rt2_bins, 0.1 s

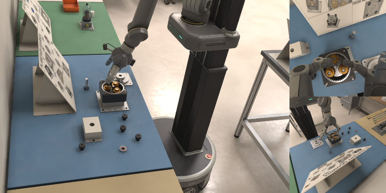R 518 86 126, 42 -7 -91, -43 -89 -13, 29, tips 0 -27 158, 30 124 158, 0 25 161, -30 124 158. Base. Camera 961 1364 1044, -37 -72 -59, -92 37 12

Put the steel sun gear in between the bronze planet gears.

0 134 119 126 130 126 136 207 128 128 128 128 128 128 128 128 128 128 128 128 128 128 128
